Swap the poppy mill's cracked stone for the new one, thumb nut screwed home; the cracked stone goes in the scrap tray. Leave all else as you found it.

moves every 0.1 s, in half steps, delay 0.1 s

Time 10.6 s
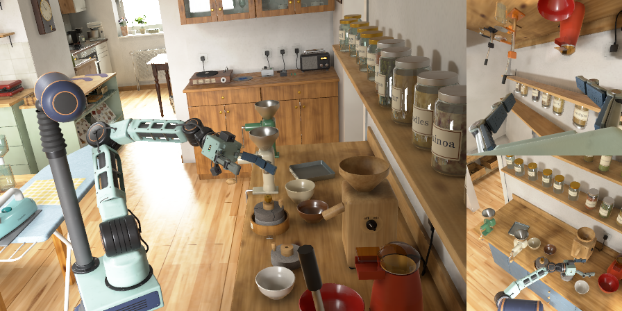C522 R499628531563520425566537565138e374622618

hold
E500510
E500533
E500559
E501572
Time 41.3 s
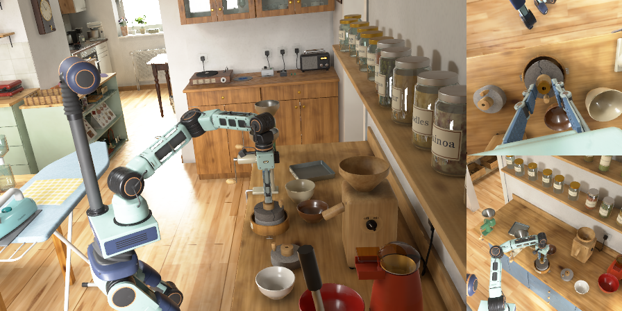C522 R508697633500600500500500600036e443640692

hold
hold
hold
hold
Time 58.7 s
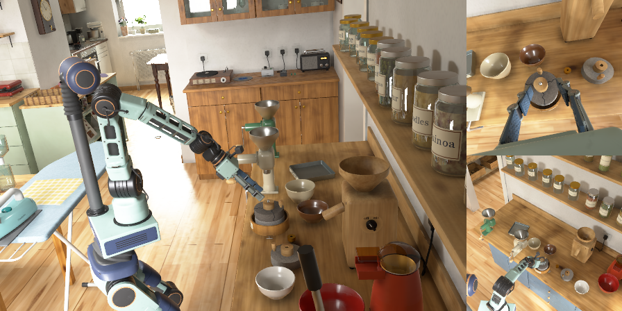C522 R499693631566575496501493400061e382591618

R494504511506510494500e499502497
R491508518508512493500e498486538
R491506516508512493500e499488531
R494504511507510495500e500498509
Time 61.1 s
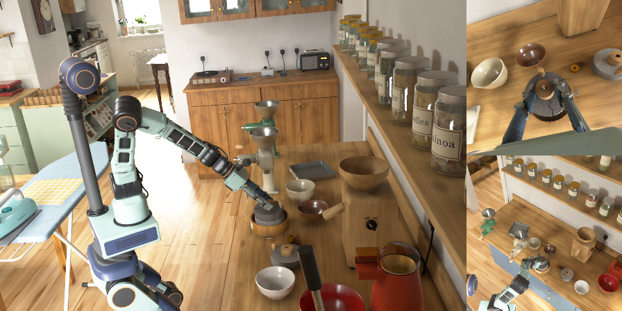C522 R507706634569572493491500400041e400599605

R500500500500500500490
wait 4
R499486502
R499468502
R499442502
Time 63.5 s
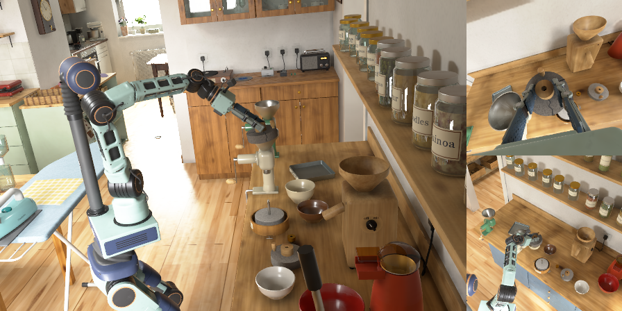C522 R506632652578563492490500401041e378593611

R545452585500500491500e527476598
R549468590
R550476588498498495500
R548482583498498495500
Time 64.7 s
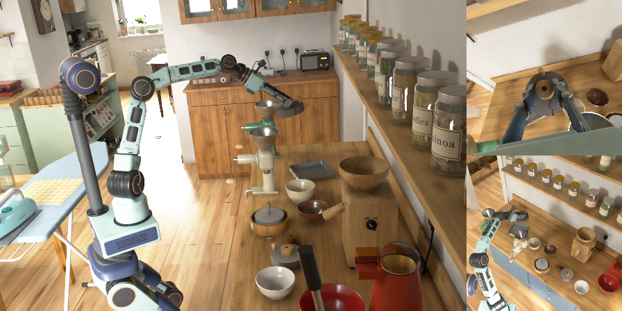C522 R539631706581559494493500400041e400600683

R540572553503498504500
R534576550503496504500
R533578548500496504500
R531584544500498504500
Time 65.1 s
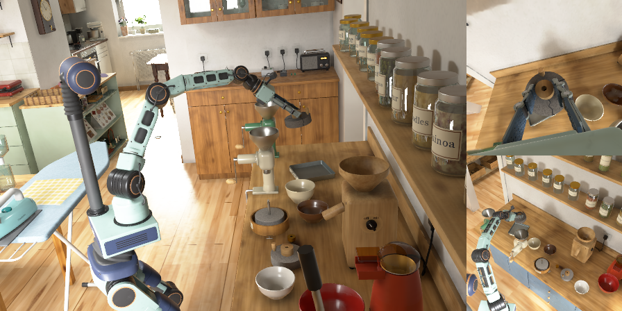C522 R548648720578562496495500400041e411610692

R530586541502498505500
R527586539502498505500
R525588534502498505500
R523590533500496504500
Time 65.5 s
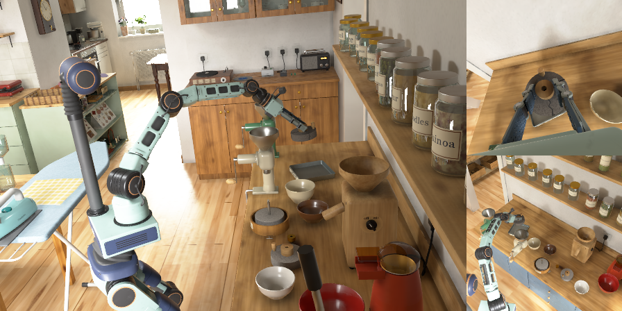C522 R555668730575566498497500400041e421622698

R523590533499496506500
R521586532501498507500
R519578528502498505500
R514554521501496503500
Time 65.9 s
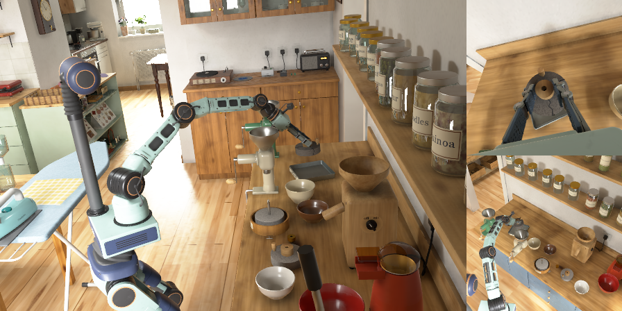C522 R561690737571571499499499400041e431636701

R507530513501498503500
R502508505
hold
hold
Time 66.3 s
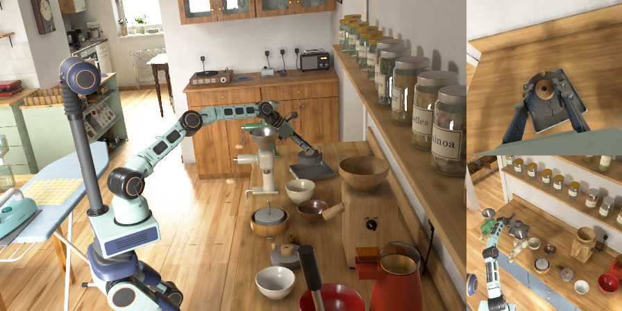C522 R563699741569572500500500400041e436644702

hold
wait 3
R496492498
hold
hold
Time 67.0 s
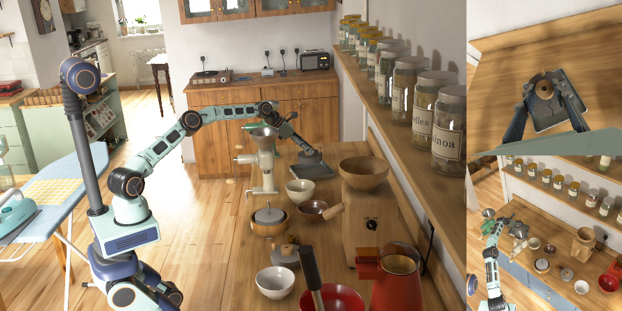C522 R563699741569572500500500400041e436643702

hold
R501506498
R502522496
R504548493
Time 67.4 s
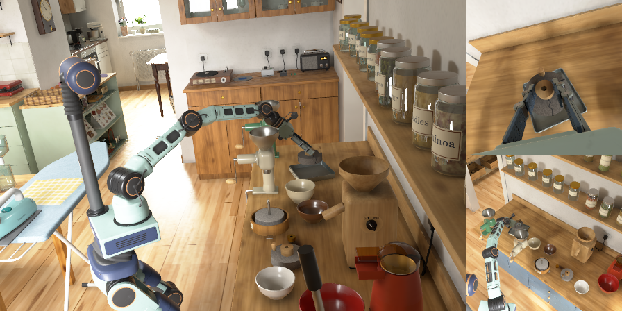C522 R563700740569572500500500400041e436643702

R504560493
R501558494
R499544497
R496528498
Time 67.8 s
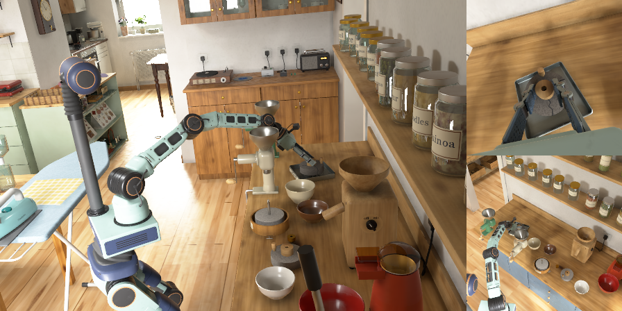C522 R564713739569572500500500400041e437647703

R498514499
hold
hold
R498496499500500500500
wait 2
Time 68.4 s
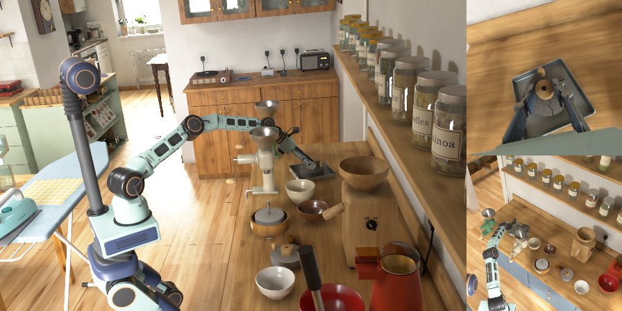C522 R564716739569572500500500400041e437649704

hold
R500500500500500500514
hold
R498502499
hold
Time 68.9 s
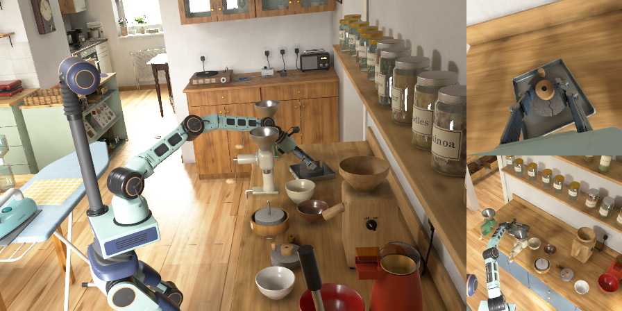C522 R565716739570572500500500400056e437649704

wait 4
R500502500
R502504501
hold
hold
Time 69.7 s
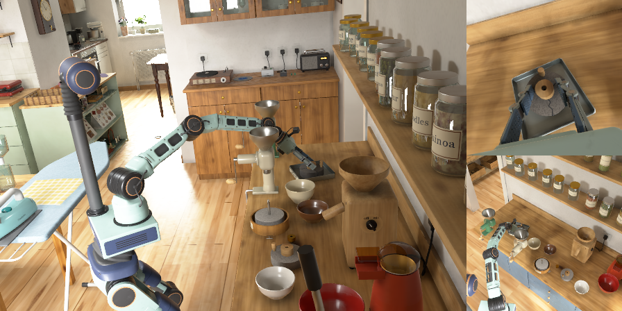C522 R564716739569572500500500400056e437649704

hold
R494488499
R485476499
R474450497
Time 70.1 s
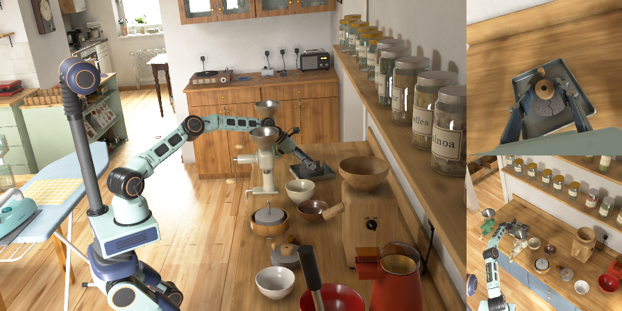C522 R564716739569572500500500400056e437649704

R471430491
R476412473500504500500
R485404451498510499500
R492398439498512499500
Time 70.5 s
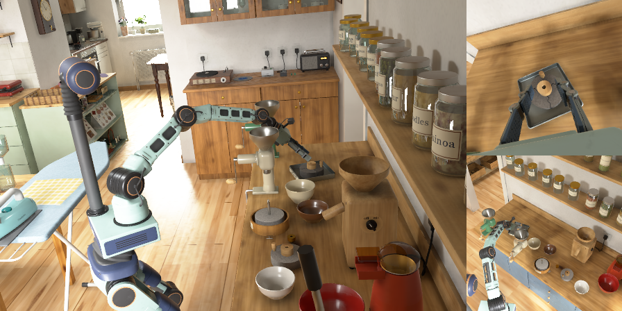C522 R559702736570572500499500400056e430636703

R494396431498512499500
R495396429501512498500
R496396427501514498500
R495396429498512499500
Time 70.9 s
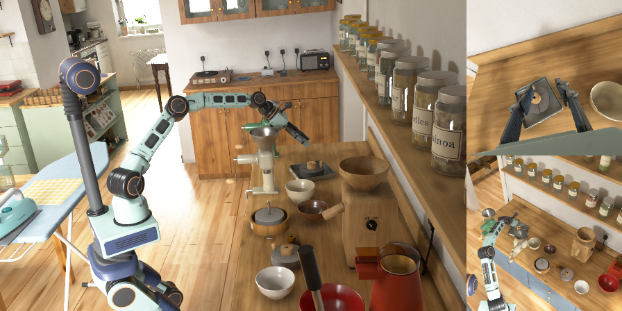C522 R557680722571571494491500400056e425624697

R494400426498512499503
R491404420498512499500
R487412411498512499500
R484426403498512499500
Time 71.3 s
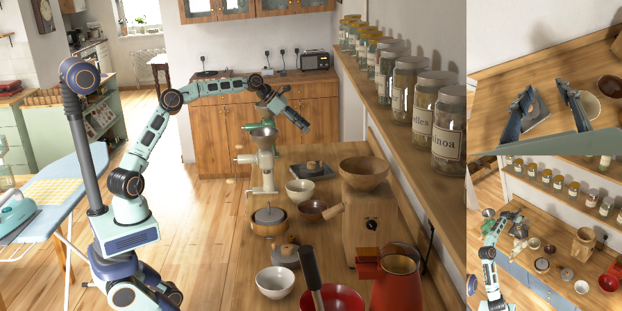C522 R555658706570570487482500402059e422615690

R479438396500512500500
R475456391500510500500
R471474385500510500500
R468496383500512500500
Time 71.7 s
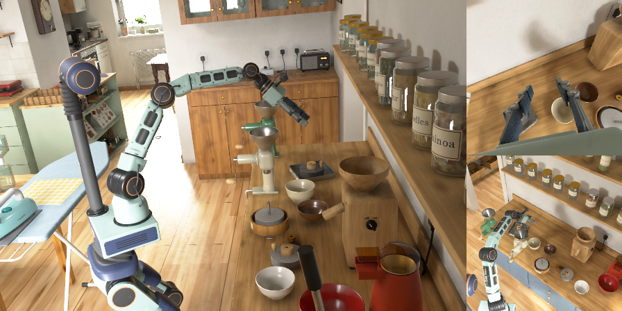C522 R551644683569570481474500403059e416606680

R465514383498512499500e460468469
R461530386499510502500e462472468
R460540388499508502500e469474465
R460550392499508502500
